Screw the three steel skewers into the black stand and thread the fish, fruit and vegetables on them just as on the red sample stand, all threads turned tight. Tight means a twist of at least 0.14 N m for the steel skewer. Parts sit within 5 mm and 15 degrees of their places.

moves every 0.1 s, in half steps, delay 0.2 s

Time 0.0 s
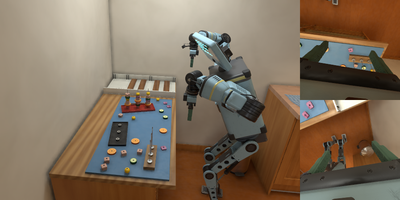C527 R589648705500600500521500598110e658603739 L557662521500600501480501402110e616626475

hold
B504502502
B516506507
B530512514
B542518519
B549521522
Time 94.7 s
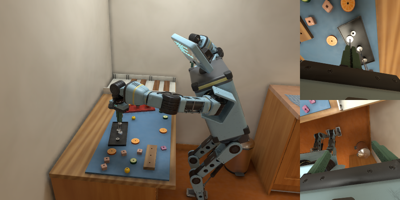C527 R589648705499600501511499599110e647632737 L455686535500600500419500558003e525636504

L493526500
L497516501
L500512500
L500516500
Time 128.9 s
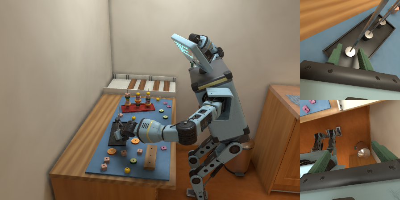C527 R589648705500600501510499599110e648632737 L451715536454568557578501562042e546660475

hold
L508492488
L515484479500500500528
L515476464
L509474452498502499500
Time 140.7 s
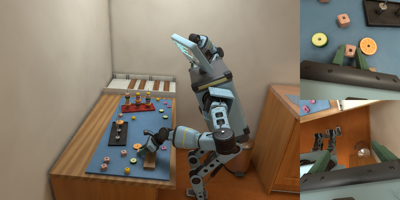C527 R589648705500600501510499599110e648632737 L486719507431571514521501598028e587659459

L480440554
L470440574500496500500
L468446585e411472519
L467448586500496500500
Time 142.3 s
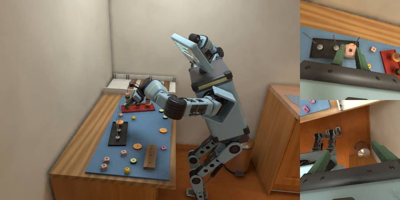C527 R589648705500600501510499599110e648631737 L461674569430571507511501599028e531634494

hold
hold
L480502501
L462504503
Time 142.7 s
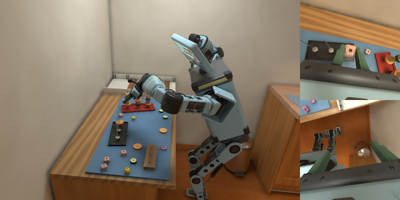C527 R589648705500600501510499599110e648632737 L459671574430571507510501599028e529632500

L453510504
L457514506
L473520503
L490524500
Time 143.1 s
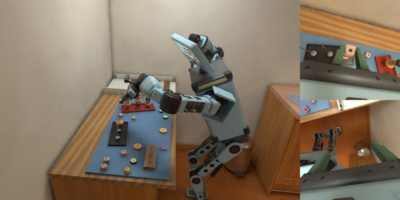C527 R589648705499600501510499599110e648632737 L451673575430571507511501599028e526634503

L498524499
L501526498
L500540500e497510501
L500560500
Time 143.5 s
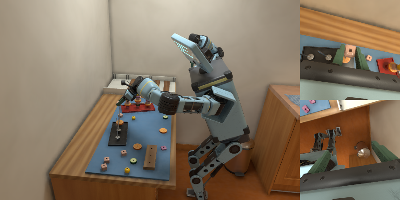C527 R589648705499600501510499599110e648632737 L449677575430571507511501599028e525636504

L500576500
L500588500
L500586500
L500576500e493536503
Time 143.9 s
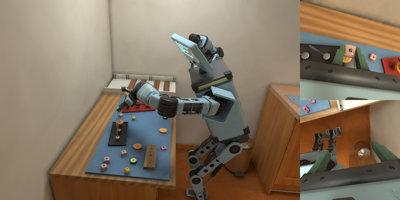C527 R589648705499600501510499599110e648632737 L449692575430571507511501599028e523644504

L500556500e496524502
L500536500e497514505
L500516500502498501500
L500508500500498500511
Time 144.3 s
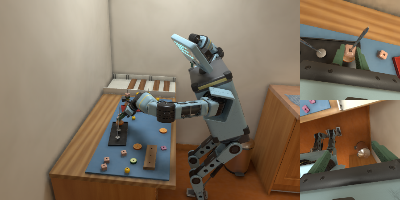C527 R589648705500600501510499599110e648632737 L449706575430571507511501599028e522649504

hold
hold
hold
hold
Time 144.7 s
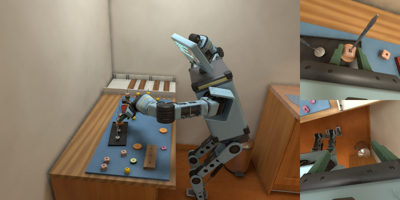C527 R589648705499600501510499599110e648632737 L449708575430571506510501600039e522650505

hold
L516490499
L533478498500502500511
L550474508500508500500
L563478524500514500500
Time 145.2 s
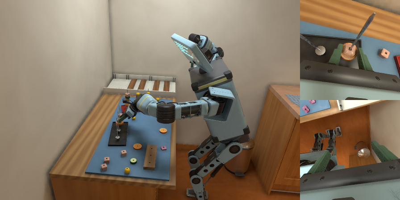C527 R589648705500600501510499599110e648632737 L452705575429571507511501599046e523649503

L571486549500522500500e503488495
L574496566500530500500e497490508
L577502575500534500500e493496514
L580500575500534500500e491494520
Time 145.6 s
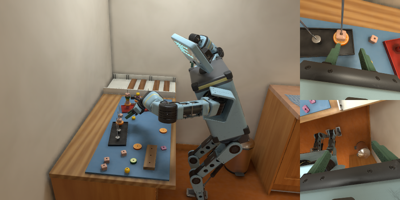C527 R589648705500600501510499599110e648632737 L467702585431570518526501596050e524647502

L581500576501534498500e488498524
L581500576501534498500e487498530
L581502576498534499500e483500535
L581498576500536500500e484496540
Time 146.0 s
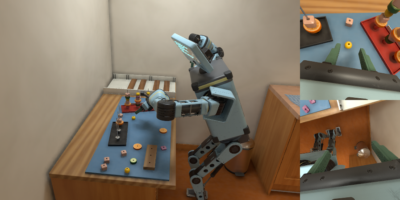C527 R589648705500600501511499599110e648632737 L484703601439571535550501587050e521646507

L582502574500536500500e484496547
L581500573500534500500e484494547
L582500574500534500500e484500555
L582500574500534500500e484500557
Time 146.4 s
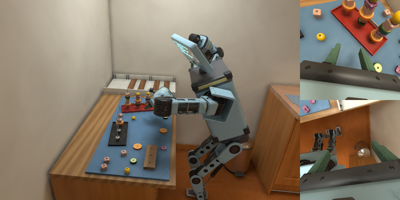C527 R589648705500600501510499599110e648632737 L500702616448571548569501573050e519646514

L582506574501536498500e487502561
L581504573501536498500e490502566
L582508571500534500500e491506569
L580512570500534500500e495508574
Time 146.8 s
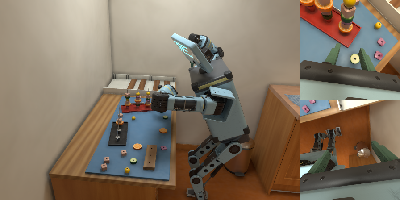C527 R589648705500600501510499599110e648631737 L520703635464571561587501550050e515645530

L576518565500532500500e497514571
L568522557500528500500e498518562
L549522541501520498500e501518547
L531520526501514498500e503514531
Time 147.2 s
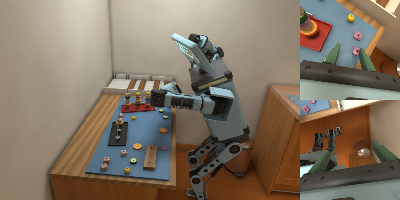C527 R589648705500600501511499599110e648632737 L536707650479571567596501528050e514648546

L515510513
L505504503
hold
hold
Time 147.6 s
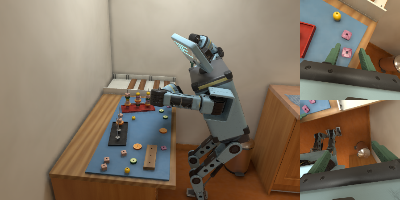C527 R589648705500600501511499599110e648631737 L541709653484571569598501522050e514650550

L496510502
L492522504500498500500
L492534504
L493540503
L496536502e501526506
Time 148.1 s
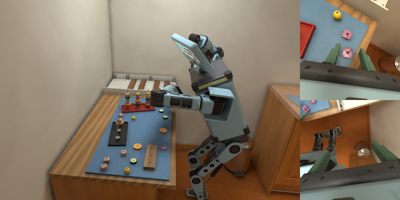C527 R589648705499600501510499599110e648632737 L540713654484571569597501523050e514654550

L499526502
L500512500
hold
hold
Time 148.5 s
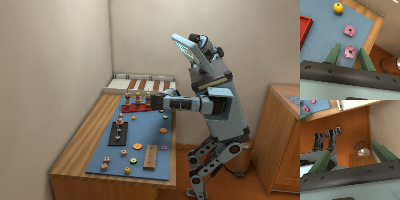C527 R589648705499600501510499599110e648632737 L539719654483571569597501523050e514658551

L500500500500500500478
hold
hold
hold
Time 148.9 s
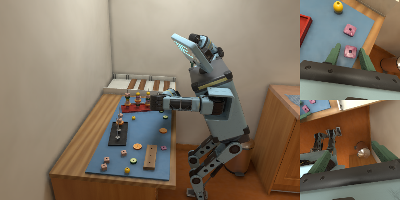C527 R589648705499600501510499599110e648632737 L539720654483571569597501523035e514658551

hold
hold
L498482499500498500500
L495464494500496500500
L476452478500490500500e498460474
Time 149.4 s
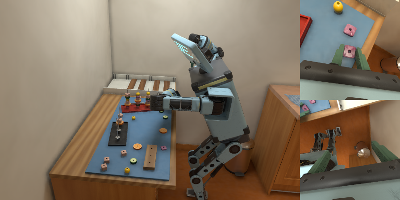C527 R589648705500600501510499599110e648632737 L539718654483571568597501523031e514658551

L455450459500482500500e499456456
L438454442500474500500e500462437
L427460433500470500500e502470426
L424464430500468500500e507470430
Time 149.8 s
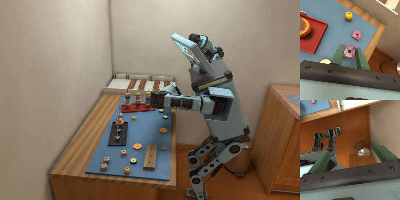C527 R589648705499600501511499599110e648632737 L530708646474571566593501536031e513649541

L424464430500466500500
L424462430500466500500
L423464429499468502500e517472437
L424464428499468502500
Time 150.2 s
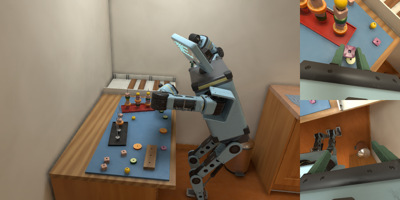C527 R589648705499600501511499599110e648632737 L514700630459571558582500558031e516644526

L424464428500466500500
L425464429498466499500
L424462428500468500500e522476454
L424464428500468500500
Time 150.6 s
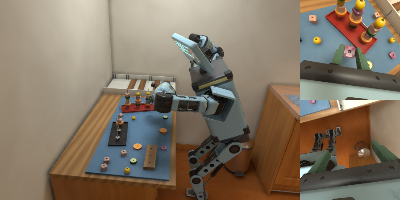C527 R589648705499600501510499599110e648631737 L497691614446571546565501576031e520639513

L424462428500466500500
L425462429499468502500
L426464427499468502500e519482476
L426462427500466500500
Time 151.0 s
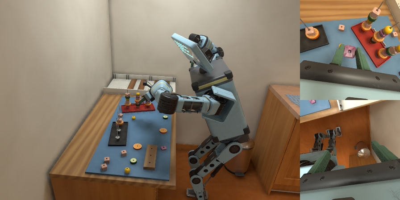C527 R589648705499600501510499599110e648631737 L483684600438571533547500588031e524636506

L428462428500466500500
L431462430500470500500
L437468437498472499500
L453476453500478500500e506486499
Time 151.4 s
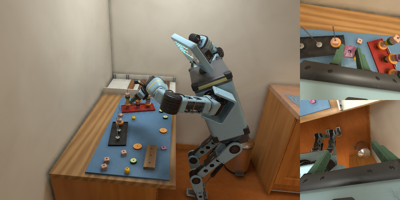C527 R589648705499600501511499599110e648632737 L465675582431571515522500598031e528633500

L470484469499486502500
L486492485
L495498497500498500500
hold
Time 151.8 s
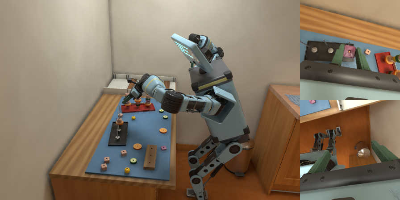C527 R589648705499600501511499599110e648632737 L458671574430571507511501599031e529631500

hold
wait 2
L483502503
L468506504
L459510506
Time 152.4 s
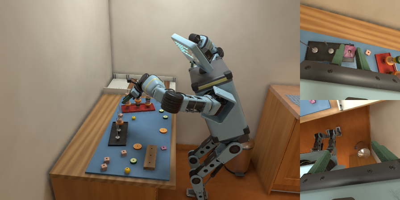C527 R589648705499600501510499599110e648632737 L457671574430571507510501599031e528632501

L462514505
L476520503
L492522502
L498520499
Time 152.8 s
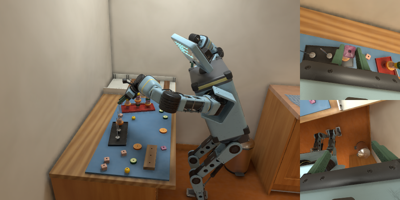C527 R589648705499600501510499599110e648632737 L450674575430571507510501599031e526633504

L500520500
L500530500
L500544500
L500562500e494522501
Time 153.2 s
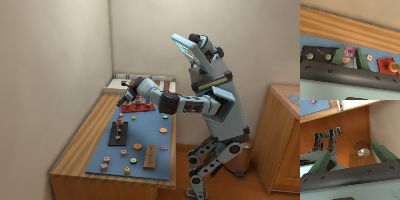C527 R589648705499600501510499599110e648632737 L449679575430571507510501599031e525637504

L500574500e493526503
L502572501
L500564500
L500548500
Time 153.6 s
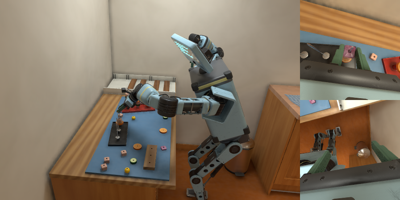C527 R589648705499600501510499599110e648632737 L449691575430571506510501599031e524641504

L500530500
L500514500
L500506500500500500511
hold
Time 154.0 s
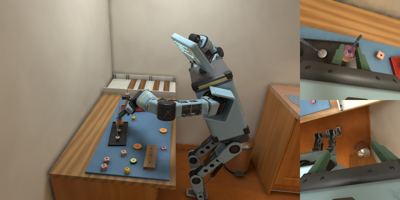C527 R589648705499600501510499599110e648631737 L449702575430571506510501599031e522647504

hold
hold
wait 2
L515488496
L530478492500500500514
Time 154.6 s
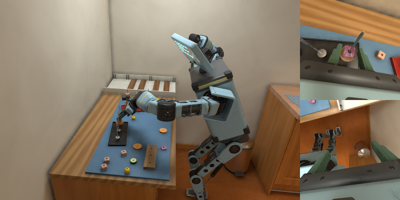C527 R589648705499600501510499599110e648631737 L449702575430571506510501599042e522647504

L541478472500498500500e521480466
L543484452
L535496425500498500500
L528506407500498500500
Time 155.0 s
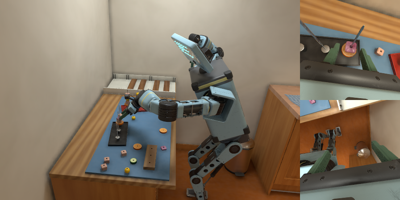C527 R589648705500600501511499599110e648632737 L454699572429571506510501599056e525644500

L525516398501496498500e562514424
L525516398e570510427
L524514399500498500500
L524514399500496500500
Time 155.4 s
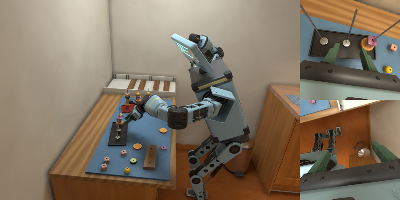C527 R589648705499600501510499599110e648631737 L462700551430571505508501600056e541647480

L525518398500496500500
L525512398
L525514398500496500500
L522514398
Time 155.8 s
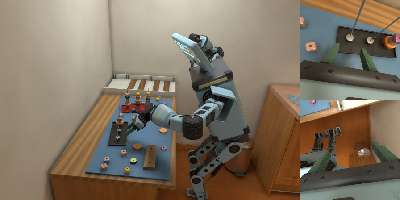C527 R589648705499600501510500599110e648631737 L468703528429571504506501600056e559652467

L522514398500496500500
L521512400
L522512406499498502500e571522481
L520512414499496502500e562520487
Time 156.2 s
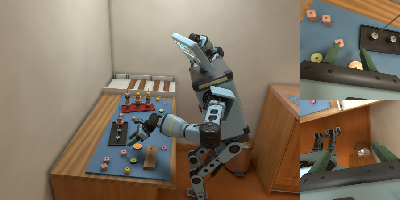C527 R589648705499600501511499599110e648631737 L473706509430571502503500600056e572655462

L516508435e546514493
L508502457e528506498
L503506478e514504500
L502502494e502502501
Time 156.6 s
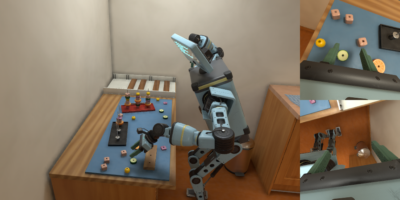C527 R589648705499600501511499599110e648632737 L477708490429570500501501600056e586658459

Le500502500
hold
L500500500
L500502500
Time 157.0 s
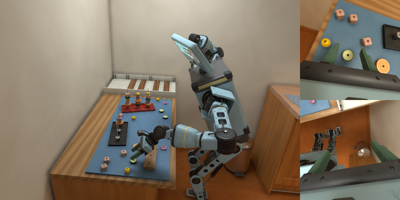C527 R589648705500600501510499599110e648632737 L478709488429571500501501600056e588659459

L500512500
L502524501
L502536501
L503542499
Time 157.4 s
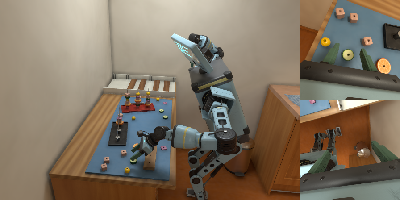C527 R589648705499600501510499599110e648632737 L478711488429571500501501600056e587659459

L502538501
L502526501
L500514500
hold
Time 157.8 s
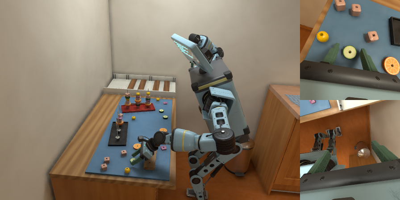C527 R589648705500600501510499599110e648632737 L479719488429571500501501600056e586659459

L500500500501500498500
L500500500501500498478
hold
hold
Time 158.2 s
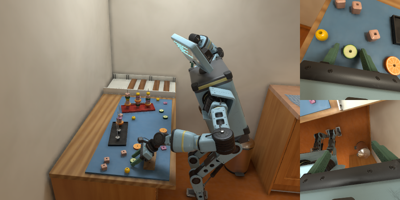C527 R589648705499600501510499599110e648632737 L479720488430571500501501600046e586659459

hold
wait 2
L501482503
L500464507
L496450527
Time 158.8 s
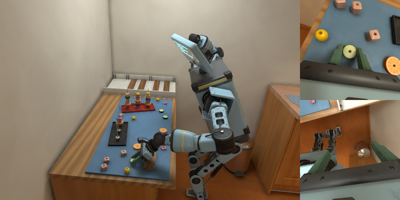C527 R589648705500600501510499599110e648632737 L479720488430571500501501600036e586659459

L490448549
L484450572500498500500
L481456584
L482458590e430476517
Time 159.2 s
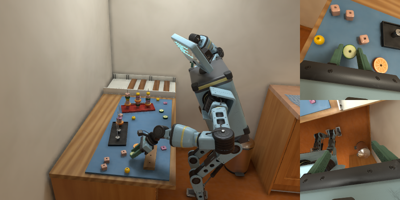C527 R589648705499600501510499599110e648632737 L478710493430571501501500600036e584658459

L482458590e425468521
L482458590
L483460588498498499500
L482458590
